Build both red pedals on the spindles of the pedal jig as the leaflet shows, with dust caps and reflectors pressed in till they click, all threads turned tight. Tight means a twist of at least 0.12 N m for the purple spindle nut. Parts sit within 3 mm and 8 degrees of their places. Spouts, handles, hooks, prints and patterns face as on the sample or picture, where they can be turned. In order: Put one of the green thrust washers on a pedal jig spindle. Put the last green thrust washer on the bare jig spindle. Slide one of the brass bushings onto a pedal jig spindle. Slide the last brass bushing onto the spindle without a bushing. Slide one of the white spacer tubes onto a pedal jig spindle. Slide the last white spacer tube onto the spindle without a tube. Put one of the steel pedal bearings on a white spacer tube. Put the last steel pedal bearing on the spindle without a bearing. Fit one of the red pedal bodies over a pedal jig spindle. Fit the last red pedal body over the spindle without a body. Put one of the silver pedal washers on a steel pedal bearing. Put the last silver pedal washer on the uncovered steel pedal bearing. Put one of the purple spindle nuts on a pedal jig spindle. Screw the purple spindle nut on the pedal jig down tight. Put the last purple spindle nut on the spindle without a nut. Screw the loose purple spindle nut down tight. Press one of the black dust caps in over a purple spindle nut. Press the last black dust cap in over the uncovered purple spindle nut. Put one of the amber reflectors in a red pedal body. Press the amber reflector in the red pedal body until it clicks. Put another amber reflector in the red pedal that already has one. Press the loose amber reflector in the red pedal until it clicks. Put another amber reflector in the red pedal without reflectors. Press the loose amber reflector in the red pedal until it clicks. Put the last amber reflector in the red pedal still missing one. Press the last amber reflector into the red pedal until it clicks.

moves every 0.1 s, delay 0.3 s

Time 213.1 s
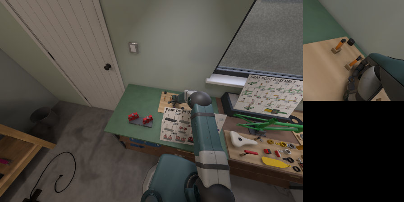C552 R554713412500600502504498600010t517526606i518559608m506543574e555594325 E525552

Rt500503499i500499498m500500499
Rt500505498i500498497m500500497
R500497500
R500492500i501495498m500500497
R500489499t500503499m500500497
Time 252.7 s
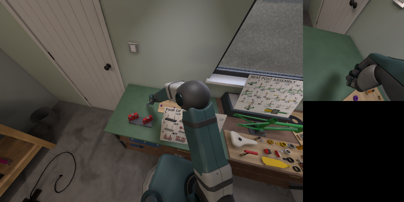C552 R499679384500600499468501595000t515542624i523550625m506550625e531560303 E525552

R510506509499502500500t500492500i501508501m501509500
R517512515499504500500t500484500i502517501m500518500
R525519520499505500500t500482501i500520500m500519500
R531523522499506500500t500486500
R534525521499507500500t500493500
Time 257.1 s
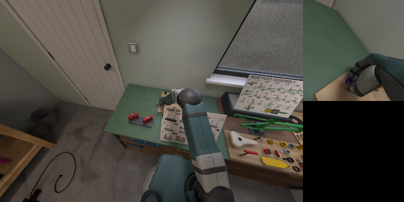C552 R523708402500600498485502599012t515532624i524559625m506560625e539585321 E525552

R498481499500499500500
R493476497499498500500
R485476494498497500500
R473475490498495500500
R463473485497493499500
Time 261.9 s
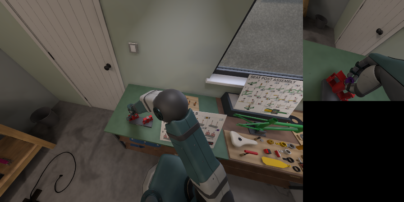C552 R459681360499600501441499581013t515532624i524559625m506559625e513560294 E525552

Rt500497500i500503500m500503500
Rt500495500i500505500m500505500
Rt500491500i500511500m500510500
Rt500495500i500509500
Ri500505500m500505500
R500500500
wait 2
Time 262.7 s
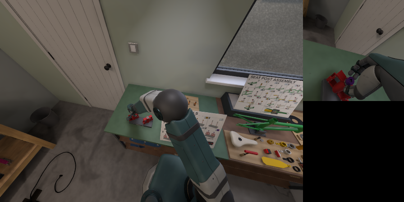C552 R459681360499600501441499580030t515524624i524569625m506568625e513560294 E525552

hold
R501499500504493497500
R501498500507487493500
R501497499509482490500
R500497499511479489500
R500497499512479489500
R501497499512479489500
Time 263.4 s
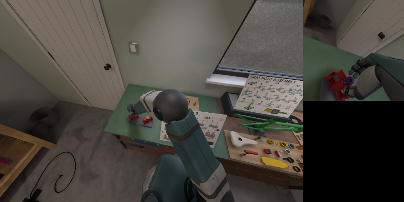C552 R459681360504600506433498574031t515524624i524570625m506570625e513560294 E525552

R500497499512480489500
R500497499511482490500
R503499498507488493500
R506500498503495496500
R509500501501500499500
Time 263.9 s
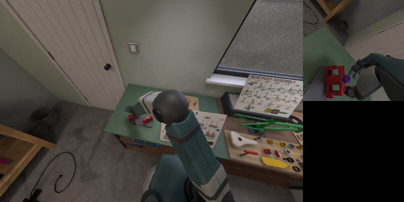C552 R460679361517593533409501542031t515524624i524570625m506570625e512558292 E525552

R512500504500502500500
R513500504500502500500i499496499
R513501503500502500500i499493499
R511501499i499491498
R509501495499501500500i499491498
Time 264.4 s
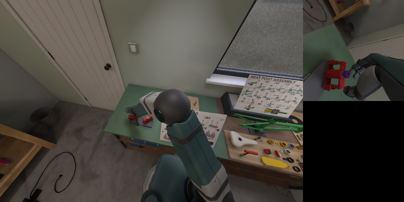C552 R463678361519589541406505533033t515524624i525575626m506570625e514557292 E525552

R505501492i499493499
R501500491500499500500
R497500491500498500500
R495500490500498500500i501501500
R492500492500498500500i501502501
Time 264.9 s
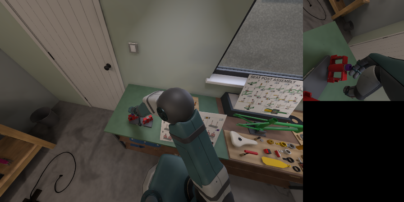C552 R467678361520589541407505536029t515524624i523566624m506570625e515556292 E525552

R490500494500498500500i501504501
R490501497499498500500i501506501
R491501501i501507501
R493500505i501509502
R495500508i501510502
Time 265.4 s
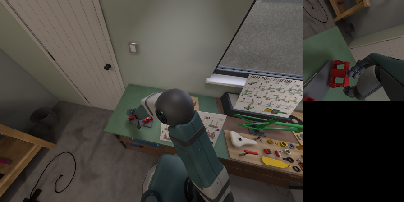C552 R464678356519589542405505532028t515524624i523563624m506570625e514555290 E525552

R498500511501501500500i501511502
R503501513i500507501
R507500510500502500500
R509499508500503500500i499498500
R511500506i499496500
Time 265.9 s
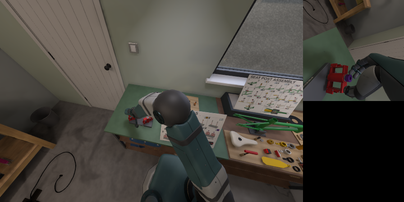C552 R461678358519589542405505531032t515524624i524572626m506570625e513557291 E525552

R511501503500502500500i499494500
R510500499i499492499
R508500495i500492499
R505500492i500492499
R502501490i501495499
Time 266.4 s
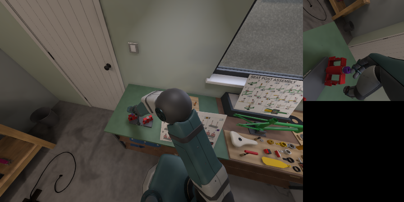C552 R466678362520589541406505535034t515524624i524575626m506570625e514557292 E525552

R497501489500498500500
R494500489
R492500492500498500500i501503500
R490500494500497500500i501505501
R490501497i501506501
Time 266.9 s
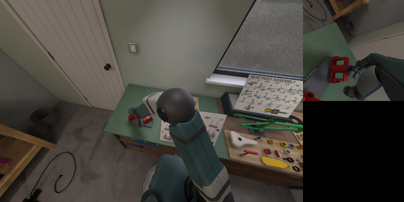C552 R467679359520589541406505534028t515524624i523564624m506570625e515556291 E525552

R490501501i501507502
R492501505i501509502
R495500508i501509502
R499500511i500510502
R503500511500501500500
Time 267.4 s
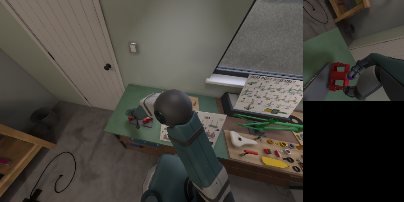C552 R462679356518589542405505531028t515524624i524564624m506570625e513556290 E525552

R507500509500502500500i499500500
R509500508500502500500i499497500
R510500506500502500500i499495499
R511500503500502500500i499493499
R511500499i500491499
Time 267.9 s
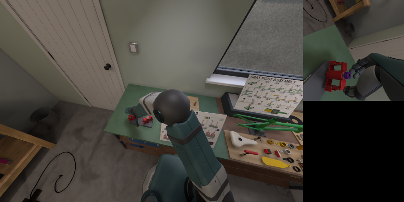C552 R462679360519589541406505533034t515524624i524576626m506570625e513557292 E525552

R508500495i500492499
R505500492i500492499
R502500490
R497501489500498500500
R494500490500498500500i501500500
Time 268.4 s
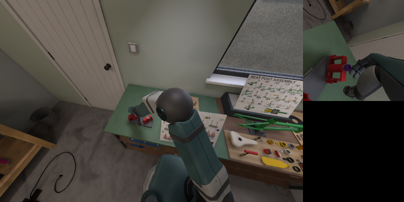C552 R467678362520589541407505535031t515524624i523571626m506570625e515557292 E525552

R492500492500498500500i501503500
R490500494500498500500i501505501
R490501497500498499500i501506501
R491501500i501508502
R494501501500499500500i502510502
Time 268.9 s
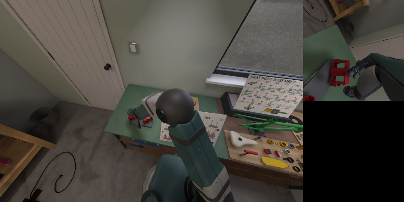C552 R466678357519589542406505533028t515524624i523563624m506570625e514555290 E525552

Ri502510502
Ri501510501
R500500501i500502500
Ri499497500
R499499503i499496500
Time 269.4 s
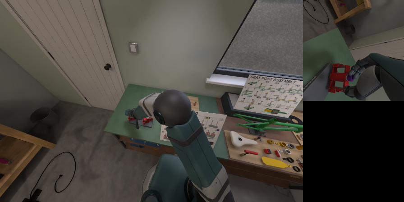C552 R462679356518589542405505530031t515524624i525570625m506570625e513556290 E525552

R498499507
R498500509500501500500
R500500510
R502500508500501500500
Ri499497499
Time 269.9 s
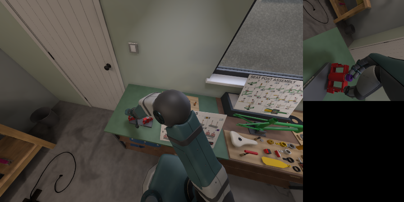C552 R461679357518589542405505531031t515524624i524570626m506570625e512557290 E525552

hold
Ri499496499
R502500500
R506500502500501500500i499495499
R510500504500502500500
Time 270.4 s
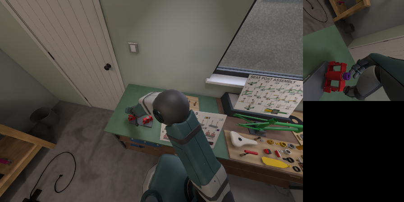C552 R461679360519589542405505532032t515524624i524572625m506570625e513558291 E525552

R512500504500503500500i499493499
R513500502
R512501498i500491499
R508501495
R504500493
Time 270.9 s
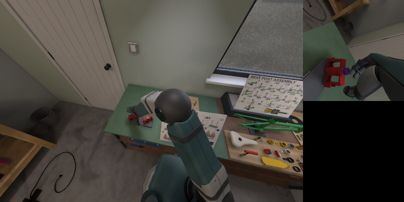C552 R465678362520589541406505535032t515524624i523572625m506570625e514557292 E525552

R501500492i501501500
R498500491500499500500i501504501
R495500491500498500500i500505501
R492500492500498500500i500506501
R490500494500498500500i501507501
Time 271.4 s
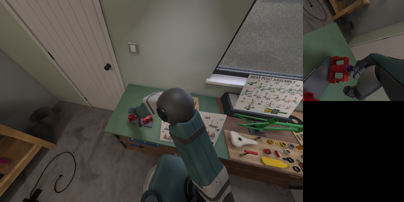C552 R467679359520589541406505535028t515524624i523564624m506570625e515556291 E525552

R488499497500498500500i501509501
R489500501i501510502
R492501505i502511502
R495500509500500500500i502511502
R499501512500501500500i501510502
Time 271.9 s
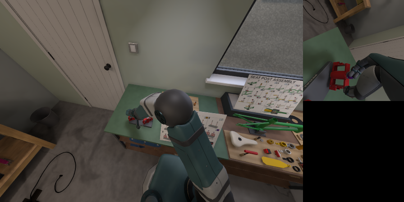C552 R463678356519589542405505531028t515524624i523564624m506570625e513556290 E525552

R503501511500502500500i499499500
R506500508500502500500i499495499
R508499507500502500500i499493499
R510500506500502500500i499492499
R512500503500502500500i499491499
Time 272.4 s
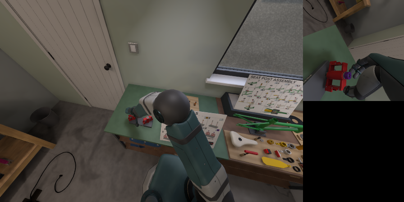C552 R462679360519589541406505532034t515524624i525576626m506570625e513557291 E525552

R511500499i499490498
R508500495i499490498
R505500492
R501500491500499500500i500498500
R498500490500498500500i501503501
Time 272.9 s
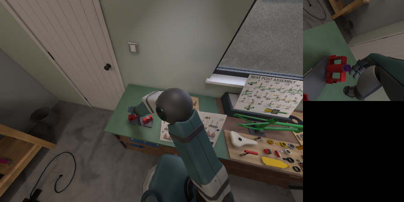C552 R467679362520589541407505535030t515524624i523568625m506570625e514557292 E525552

R495500490500498500500i501505501
R492500492500498500500i501506501
R490500495500498500500i501507501
R489500498500498500500
R490501501i501509502
